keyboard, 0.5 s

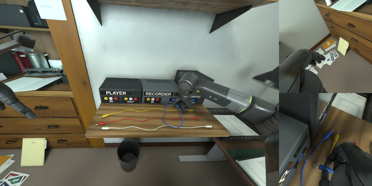R 257 371 469, -37 88 29, 92 38 5, 0, tips 17 36 106, 18 57 108, 6 45 63, -10 43 56, -22 42 51. L -343 200 197, 3 98 17, 98 0 -18, 96, tips 15 12 123, 21 -106 124, 4 -106 125, -13 -107 122, -28 -104 102. Base. Head -20 22. Camera 404, 3 52 86, 100 -6 0

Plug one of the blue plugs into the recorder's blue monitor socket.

R> a1 f1 w27 k1 e3 x1
